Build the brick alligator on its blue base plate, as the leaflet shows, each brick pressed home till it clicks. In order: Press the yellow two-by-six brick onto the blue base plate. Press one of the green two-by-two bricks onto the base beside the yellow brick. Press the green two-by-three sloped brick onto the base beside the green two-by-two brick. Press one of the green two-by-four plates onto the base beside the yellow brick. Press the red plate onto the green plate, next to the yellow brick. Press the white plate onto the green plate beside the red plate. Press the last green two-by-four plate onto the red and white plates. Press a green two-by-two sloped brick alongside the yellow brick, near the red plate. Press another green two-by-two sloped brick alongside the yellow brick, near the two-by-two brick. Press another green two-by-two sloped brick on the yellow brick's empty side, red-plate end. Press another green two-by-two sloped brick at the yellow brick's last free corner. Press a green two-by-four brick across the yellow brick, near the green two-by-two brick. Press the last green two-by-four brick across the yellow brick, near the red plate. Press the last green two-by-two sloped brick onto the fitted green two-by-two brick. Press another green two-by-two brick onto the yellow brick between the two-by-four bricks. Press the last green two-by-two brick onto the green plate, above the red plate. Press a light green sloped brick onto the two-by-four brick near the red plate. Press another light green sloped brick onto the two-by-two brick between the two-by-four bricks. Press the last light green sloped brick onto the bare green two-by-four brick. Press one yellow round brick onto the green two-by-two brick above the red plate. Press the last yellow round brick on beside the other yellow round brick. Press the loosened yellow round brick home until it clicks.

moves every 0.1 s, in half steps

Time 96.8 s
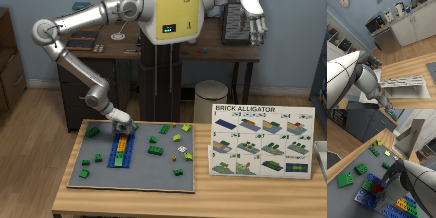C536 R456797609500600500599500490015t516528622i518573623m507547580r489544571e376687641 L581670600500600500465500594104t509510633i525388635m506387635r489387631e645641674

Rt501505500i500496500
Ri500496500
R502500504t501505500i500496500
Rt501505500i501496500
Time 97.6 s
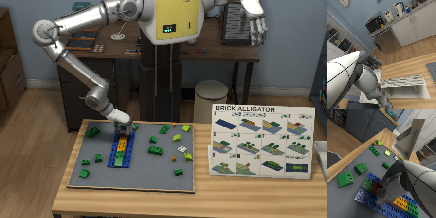C536 R456798609500600500599500490000t518539622i519564623m507547580r489544571e376687641 L581671600500600500465500594104t509510633i525388635m506387635r489387631e645641674

Rt501504500i501496500
R502502504t501504500i501495500
R502502504t500504500i500495500
R502502504t501504500i500495500
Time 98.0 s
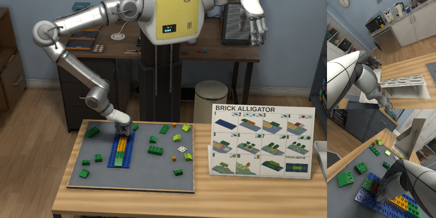C536 R456799609500600500599500490000t519544622i520559624m507547580r489544571e376688641 L581671600500600500465500594104t509510633i525388635m506387635r489387631e645641674

R501504502t500501500i500499500
R501514502t501505498i501495498m500500499r500500499
R499522503t501506498i501495498m500500497r500500497
R499526503t501513495i502489495m500500496
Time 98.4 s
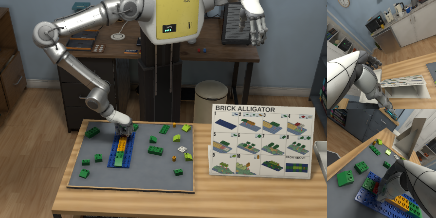C536 R457800609501600500599499490000t519545621i520556622m507547578r489544569e376689640 L582670601500600500465500594104t509510633i525388635m506387635r489387631e645641674

R500530504t502519492i503484491r500500497
R498530505t502519493m500500497r500500497
R496526506t502518493m500500497r500500497
R496516506t502518494m500500497r500500497
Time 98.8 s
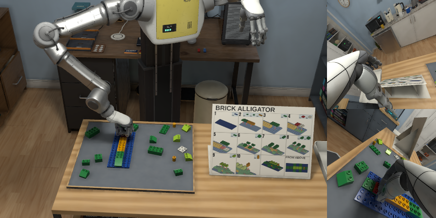C536 R457801608500600500599500490000t519545620i521555620m507547575r489544566e377690640 L582671601500600500465500594104t509510633i525388635m506387635r489387631e645641674

R496504506t502518494m500500497r500501497
R496488506t502518494m500500497r500501497
R497476504t502517493
R499468498t501511495i502491495m500500501r500499501
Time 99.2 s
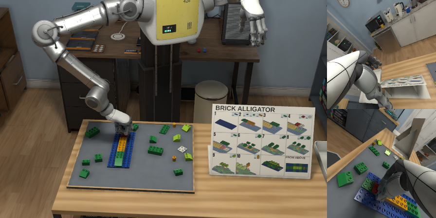C536 R456798608500600500599500490000t519546622i520556622m507547571r489545562e376687640 L581671600500600500465500594104t509510633i525388635m506387635r489387631e645641674

R501470493t499498499i500503499m500500505r500499506
R502478490t498489500i498511501m500499508r500500507
R501486488t498488501i497511501m500500507r500499506
R501492493r500499504
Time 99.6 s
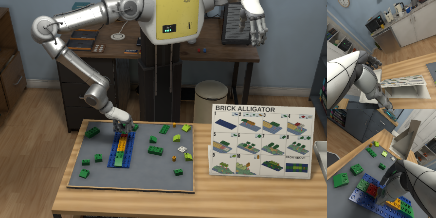C536 R456794606500600500599500490004t517536622i519566623m507546579r489543570e376683639 L582671600500600500465500594104t509510633i525388635m506387635r489387631e645641674

hold
Rr500500501
hold
Rt500498500i500502500
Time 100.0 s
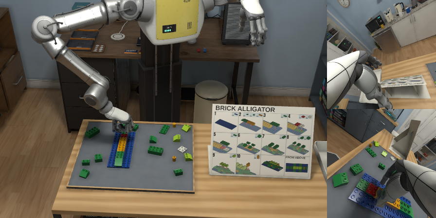C536 R456794606500600500599500490007t517534622i519568623m507547580r489543571e377682639 L581670600500600500465500594104t509510633i525388635m506387635r489387631e645641674

R509498500t499495500i499505500
R521496497500504500500t499492500i499508500
R551496491500512500500t498490500i498509500
R584498485500520500500t499493500
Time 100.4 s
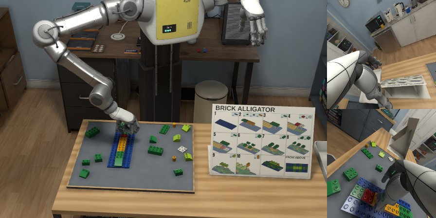C536 R464793604500600501599500484021t515525622i517577624m507547580r489543571e377687639 L581671600500600500465500594104t509510633i525388635m506387635r489387631e645641674

R611498479498528501500
R627498474497532499500
R635498472497534499500
R639498470497536499500
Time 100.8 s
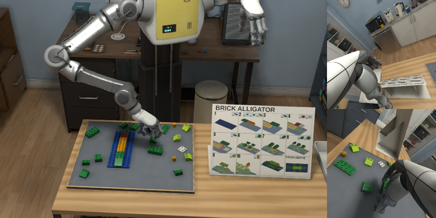C536 R487793599500600501593500464024t515522622i517579624m507547580r489543571e386716638 L581670600500600500465500594104t509510633i525388635m506387635r489387631e645641674

R639496472497536499500e610628475
R636498474498534501500
R621506476498530501500
R600516482497524499500
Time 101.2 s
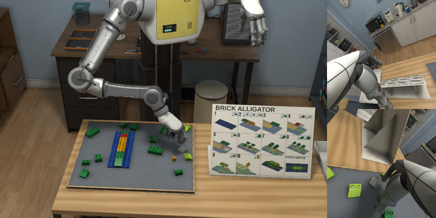C536 R515794592500600501581501442024t515522622i517579624m507547580r489543571e410740633 L582671600500600500465500594104t509510633i525388635m506387635r489387631e645641674

R566520489497516499500
R534518497
R512512501497502499500
hold
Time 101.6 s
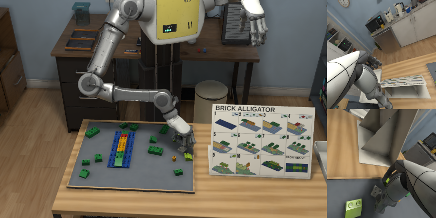C536 R524798590500600500577500436024t515522622i517579624m507547580r489543571e420747633 L582671600500600500465500594104t509510633i525388635m506387635r489387631e645641674

hold
hold
R497508499501502502500
R493520499
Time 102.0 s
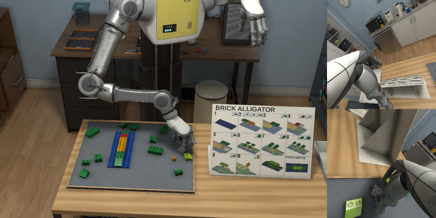C536 R524800590500600500576500435024t515522622i517579624m507547580r489543571e420748634 L582671600500600500465500594104t509510633i525388635m506387635r489387631e645641674

R494526501
R498524501
R500518500
R501512502
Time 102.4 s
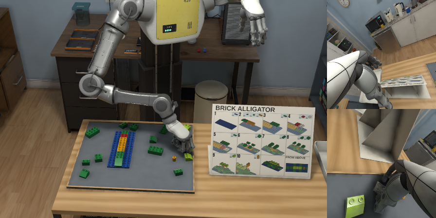C536 R523804590500600500576501435024t515522622i517579624m507547580r489543571e421749635 L582671600500600500465500594104t509510633i525388635m506387635r489387631e645641674

R499508503
R499506503
hold
Rt500502500i500499500
Rt501505500i501495500
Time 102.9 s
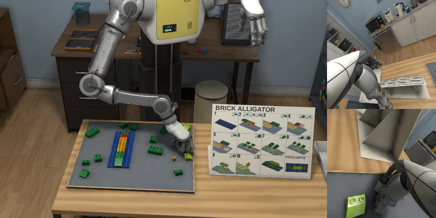C536 R523806590500600500576500435024t515523622i517579623m507547580r489543571e421750636 L582671600500600500465500594104t509510633i525388635m506387635r489387631e645641674

Rt501505500
Rt501505500
Rt501505500i500496500
Rt501505500i500496500
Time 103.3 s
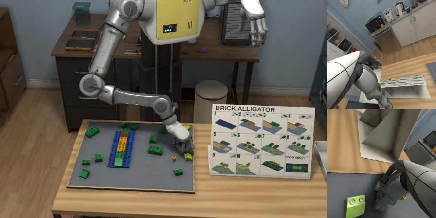C536 R523806590500600500576500435016t516529622i517575623m507547580r489543571e421750636 L582671600500600500465500594104t509510633i525388635m506387635r489387631e645641674

Rt501505500i501496500
Rt500501500i500499500
Rt500503499i500496499m500500498r500501498
Rt500504498m500500496r500500497
R498500501t500505499i501494499r500500497
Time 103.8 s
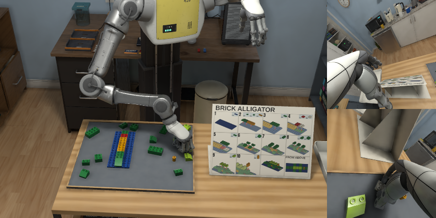C536 R523806590500600500576500435013t516531622i517574623m507547577r489543569e421750636 L582671600500600500465500594104t509510633i525388635m506387635r489387631e645641674

R499494503t500505499m500500497r500500497
R499486503t500505499m500500497r500500497
R499476503t500504499m500500497r500500497
R498466501t500505499m500500497r500500497
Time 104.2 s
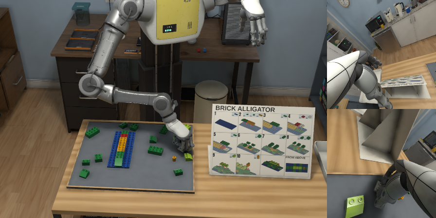C536 R523802590500600500576500435012t517531622i518572624m507547573r490543565e421749635 L582671600500600500465500594104t509510633i525388635m506387635r489387631e645641674

R495462503t500506499m500500497r500501497
R484464508500496500500
R460476519500488500500t500505498i500495498m500501498r500501498
R434490529500482500500
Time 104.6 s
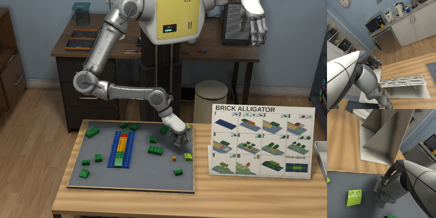C536 R517796592500600500580500440012t517532622i517573624m507547570r489545562e415745634 L582671600500600500465500594104t509510633i525388635m506387635r489387631e645641674

R411498537500476500500e409440514
R397500544500472500500e398420517
R392500547502470499500e399408521
R390500547502470499500
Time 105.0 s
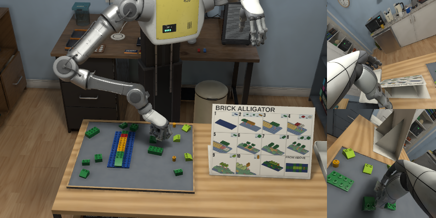C536 R498796600500600499589500455012t517532622i518573624m507548570r489545562e394729639 L581670600500600500465500594104t509510633i525388635m506387635r489387631e645641674

R392500547503470501500
R392498547503468501500
R392498547502468499500
R392500544500470500500
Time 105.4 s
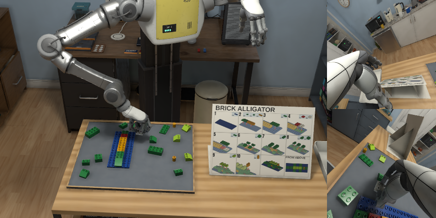C536 R472796611500600499598500480012t517532622i518573624m507548570r489545562e378705644 L581671600500600500465500594104t509510633i525388635m506387635r489387631e645641674

R404500541501474502500
R421500535503478501500
R449502524503486501500
R475504512
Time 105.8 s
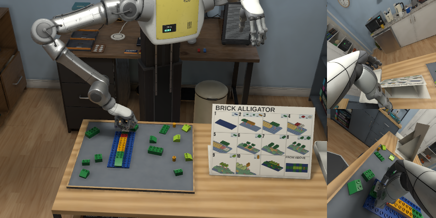C536 R457797617500600500600500493012t517532622i518573624m507548570r489545562e374687643 L581671600500600500465500594104t509510633i525388635m506387635r489387631e645641674

R492502506500498500500
R497500504
R499500503501500502500
hold
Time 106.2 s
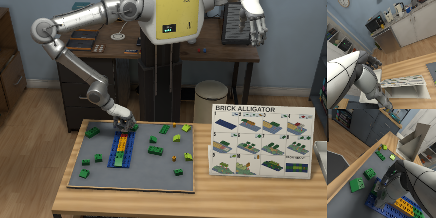C536 R456797617500600500600500493012t517532622i518573624m507548570r489545562e374686643 L581671600500600500465500594104t509510633i525388635m506387635r489387631e645641674

R502498504
R502498504502500499500
R502502504509502496500
R502504504514504493500
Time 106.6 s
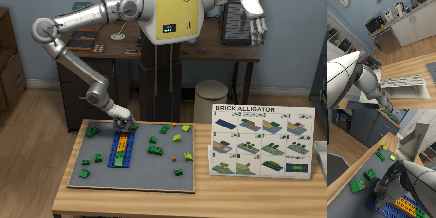C536 R456797618501600503600499493012t517532622i518573624m507548570r489545562e375684641 L581670600500600500465500594104t509510633i525388635m506387635r489387631e645641674

R501506502511504495500
R501508502
R502508504
R502506504
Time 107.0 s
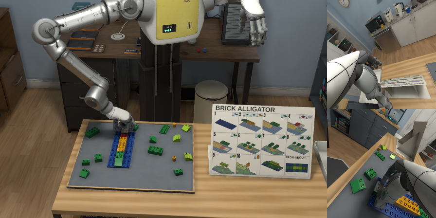C536 R456800618503600508600497491012t517532622i518573624m507548570r489545562e378683637 L581671600500600500465500594104t509510633i525388635m506387635r489387631e645641674

R502506504
R502508504
hold
hold
hold
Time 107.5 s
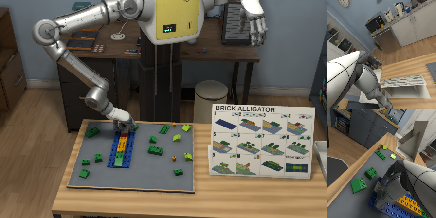C536 R456801618503600508600497491013t517531622i518572623m507548570r489545562e378684637 L581671600500600500465500594104t509510633i525388635m506387635r489387631e645641674

R503498501500498500500
R502496499
R504496498500498500500
R503498501t500505499i501494498r500501500
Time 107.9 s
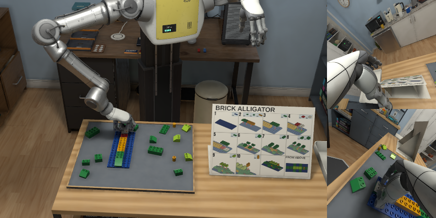C536 R457800617504600508600497492013t517531622i518572623m507548570r489545562e379683635 L581671600500600500465500594104t509510633i525388635m506387635r489387631e645641674

R503502501500498500500
R502506504
R502506504
R502508504
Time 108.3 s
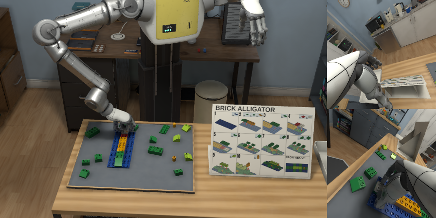C536 R457801617504600508600497493013t516531622i518572623m507548570r489546562e380683634 L581670600500600500465500594104t509510633i525388635m506387635r489387631e645641674

hold
hold
hold
R500500504t501511498i502491497
R500496504t501511498
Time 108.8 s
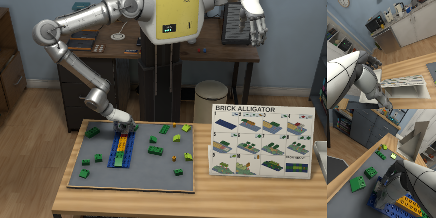C536 R457801617504600508600497493013t516531622i518572623m507548570r489546562e380683634 L581671600500600500465500594104t509510633i525388635m506387635r489387631e645641674

Rt500503499i500497499
Rt500499499i500500499
Rt500498499
Rt500498500i500501500
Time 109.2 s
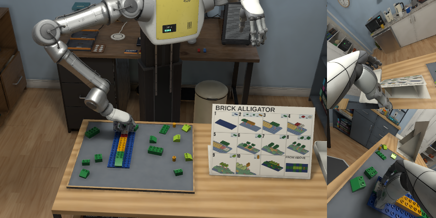C536 R456801617504600508600497493014t516530622i518572623m507548570r489546562e380683634 L581670600500600500465500594104t509510633i525388635m506387635r489387631e645641674

Rt500497500i500502500
Rt499495500i499504500m500500502r500499501
Ri499503500m500499505r500498505
Ri499502501m500500506r500499506
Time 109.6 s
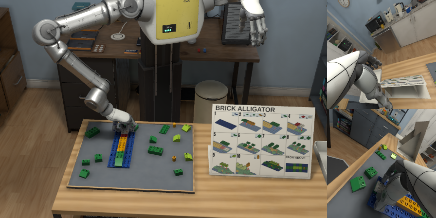C536 R456801617504600508600497493020t516526622i517576623m507547573r490544565e380683634 L581671600500600500465500594104t509510633i525388635m506387635r489387631e645641674

Rm500500506r500499506
Rm500500505r500500504
R504494503r500499503
R504488503498500501500r500500502
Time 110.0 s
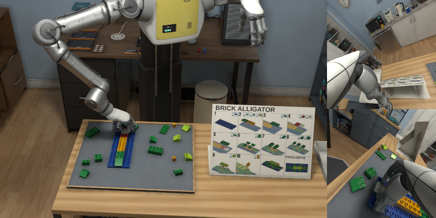C536 R457800617504600508600497493021t516525622i517577624m507547579r490543571e380683634 L581671600500600500465500594104t509510633i525388635m506387635r489387631e645641674

R504486505491500504500m500500501
R506486508484500508500t500501501i500498500
R502486508486500504500t501504501i501495500
R500488504i501495500
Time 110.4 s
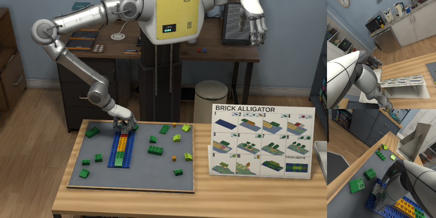C536 R457798617500600500600500494017t516527622i518573624m507547580r490544571e375687642 L581670601500600500465500594104t509510633i525388635m506387635r489387631e645641674

R502494499t501505500i501495500
Rt501505500i500495500
Rt501505500i500495500
R500500504t501505500i500495500
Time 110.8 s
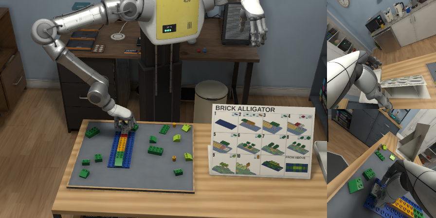C536 R457798617500600500600500494008t517533623i518567624m507547580r489544571e375686643 L582671600500600500465500594104t509510633i525388635m506387635r489387631e645641674

Rt501505500i501495500
R502500504t501505500i501495500
R504502503t501505500i501495500
Rt501505500i500495500
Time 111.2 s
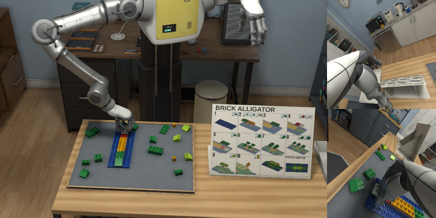C536 R457798617500600500600500494000t518539622i519562624m507547580r490544571e375687643 L581670600500600500465500594104t509510633i525388635m506387635r489387631e645641674

R501502502t501505500i500495500
R499502503t501505500i501495500
R500502504t500501499i500499499
R502502504t501506498i501494497m500500499r500500499
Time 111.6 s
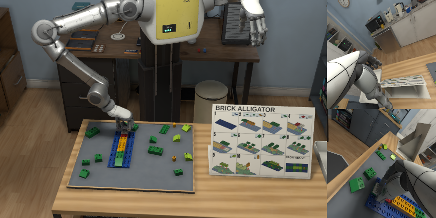C536 R457799617500600500600500494000t518543622i520558624m507547580r489544571e375687643 L581671600500600500465500594104t509510633i525388635m506387635r489387631e645641674

R502502504t501513495i502487493m500500497r500500497
R502504504t502519492i504482490m500500496r500500497
R502512504t501513495i502487493r500500497
R501522502t501506497i501494497m500500497r500500497
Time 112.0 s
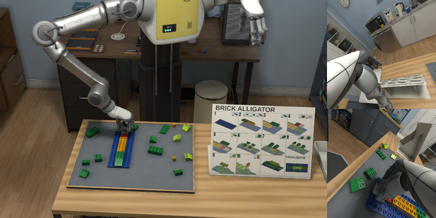C536 R457800617501600500600499494000t519545621i522555622m507547576r490544568e375689643 L581670600500600500465500594104t509510633i525388635m506387635r489387631e645641674

R499526503m500500497r500500497
R499528503t502513495i500489494m500500497r500500497
R497528504t502519493i503485492m500500497r500501497
R496526502t502520494m500500497r500501497
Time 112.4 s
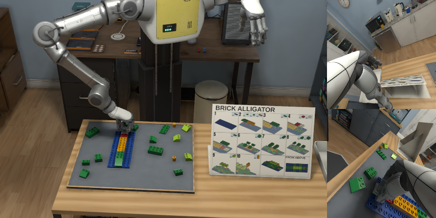C536 R458801617500600500600500494000t519543619i520553620m507547572r489544564e375690642 L582670601500600500465500594104t509510633i525388635m506387635r489387631e645641674

R496516502t502519494i503486493m500500497r500501497
R497504504t502519494m500500497
R497488504t502519494m500501498r499501498
R498476501t502518493
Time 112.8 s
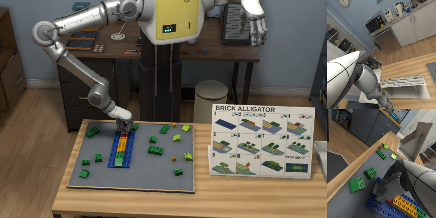C536 R457799617500600500600500494000t519545622i520555622m507548569r489545561e375688642 L581671600500600500465500594104t509510633i525388635m506387635r489387631e645641674

R499468498t501511495i502491495m500500502r500500502
R501470493t499498499i500503499m500497505r500499506
R501478488t498490500i498512501m499499506
R501486488t498489501i498512501m499500507r500499506
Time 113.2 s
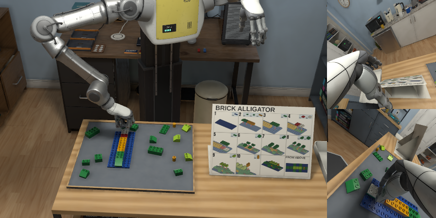C536 R457794615500600500600500494000t518542621i520559622m507546573r489545566e375683641 L581670601500600500465500594104t509510633i525388635m506387635r489387631e645641674

R501492493i498509501m500501507r500499506
hold
hold
hold
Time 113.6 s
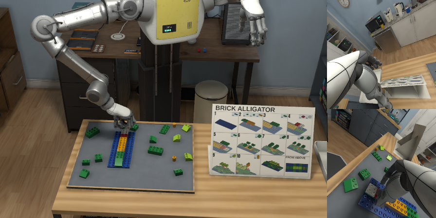C536 R457794614500600500600500494007t517534622i518568623m507547580r489544571e376682640 L581671600500600500465500594104t509510633i525388635m506387635r489387631e645641674

R507498506498502501500t500498500i500502500
R519496509500504500500t499494500i499505500
R545498516500508500500t499491500i499508500
R572500521500512500500t499490500i499509500
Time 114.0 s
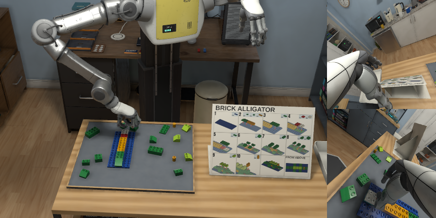C536 R464794616500600500599500489018t516527622i517575623m507547580r489544571e375687642 L581671600500600500465500594104t509510633i525388635m506387635r489387631e645641674

R597500527498516501500
R612498531498520501500
R617498533498522501500
R617500533497520499500e561636507
